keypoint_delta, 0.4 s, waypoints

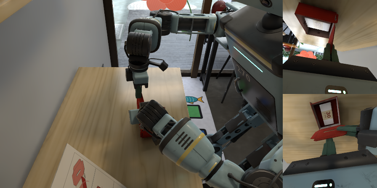R -19 515 592, -4 100 -1, 17 0 -98, 0. L -5 579 548, -15 71 69, -98 -3 -18, 2. Base. Camera 703, -1 65 76, 100 1 0

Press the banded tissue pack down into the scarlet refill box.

R552524509445491494446491485 L499500500505501500496501499 B500500500
